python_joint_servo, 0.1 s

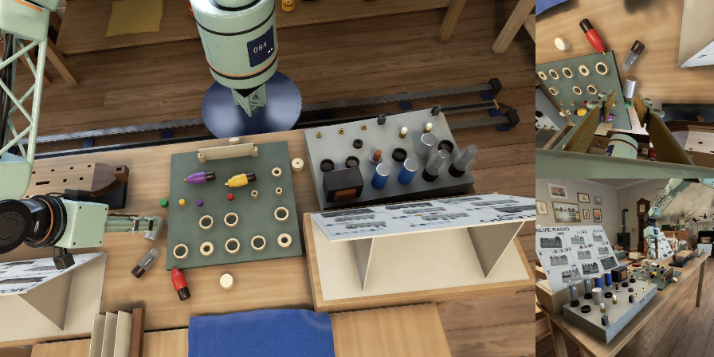R joints 60 55 70 9 79 -9, 487 -701 102, -6 42 -91, -82 -54 -19, 50. Torso joints 11. Base. Camera 963 -644 880, -39 27 -88, 68 73 -8
arm.servo_j([1.055, 0.954, 1.220, 0.158, 1.382, -0.165])
arm.gripper.move(0.050)
torso.move(0.011)
base.move(0.000, 0.000, 0.000)

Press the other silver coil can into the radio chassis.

arm.servo_j([1.049, 0.960, 1.237, 0.141, 1.341, -0.162])
